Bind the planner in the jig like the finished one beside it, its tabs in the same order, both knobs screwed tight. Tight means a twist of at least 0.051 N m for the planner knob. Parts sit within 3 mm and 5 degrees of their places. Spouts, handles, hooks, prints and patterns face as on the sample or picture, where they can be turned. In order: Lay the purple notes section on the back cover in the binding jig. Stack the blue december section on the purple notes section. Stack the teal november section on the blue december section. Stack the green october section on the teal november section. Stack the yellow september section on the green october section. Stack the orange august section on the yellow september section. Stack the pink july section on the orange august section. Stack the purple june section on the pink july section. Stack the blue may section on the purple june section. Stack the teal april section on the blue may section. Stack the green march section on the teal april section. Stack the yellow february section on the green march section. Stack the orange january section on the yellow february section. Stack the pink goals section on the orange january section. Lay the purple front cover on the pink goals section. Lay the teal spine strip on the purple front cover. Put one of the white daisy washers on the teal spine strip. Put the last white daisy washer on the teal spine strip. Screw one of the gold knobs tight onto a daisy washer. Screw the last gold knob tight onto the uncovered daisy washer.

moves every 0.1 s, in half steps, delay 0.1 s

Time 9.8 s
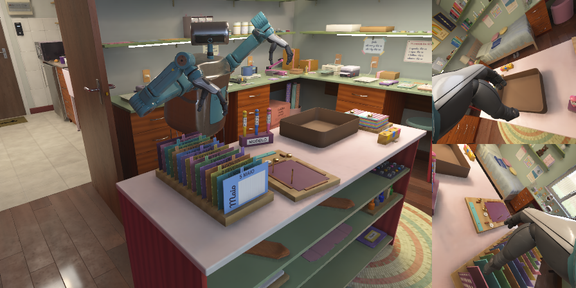C523 R499589545500600500590500457096t515488623i521606624m504606625e422585568 L585557640503600500403503524055t515489624i521418626m504418625e571524717

R536498487 L572552552500476496500t500490500i500512500m500512500
R538500488 L574554553500476496500t500491500i500512500m500512500
R536500487 L573554550500476496500t500491500i500513500m500512500
R536500487 L573554550502476496500t500490500i500506500m500507500e523524530
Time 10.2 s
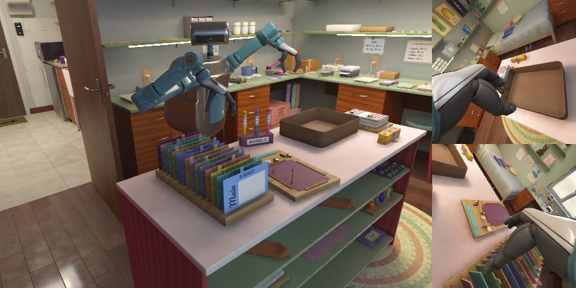C523 R507589542500600500590500457096t515488623i521606624m504606625e426580564 L601569651506600500400506506029t515477625i521433626m504432626e577529726

R536500487 L573552550502476496500t500490500i500506500m500505500e520524531
R533500488 L573552550500476496500t500496499i500505499m500502499e521528529
R528500489 L573554550499476497500t501485495i499514496m500508498e519526525
R519500494 L572552552499476497500t500499500i500502500m500501500
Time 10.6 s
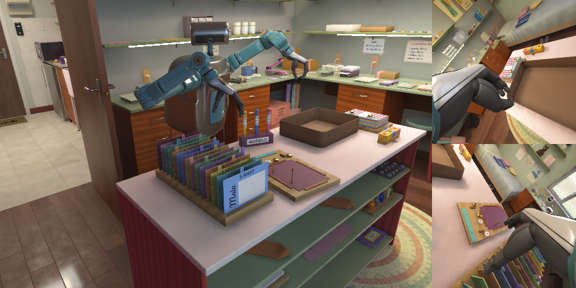C523 R514589540500600500590500457096t515488623i521606624m504606625e430576562 L617581662508600502401508488012t516467623i521441625m504438625e582535732

R509498496 L572552552500476496500t501490497i500505498m500503499
L573552550500478496500t499506502i501494502m500498501
R500500500 L571552550500478496500t499504502
L568548548500478496500
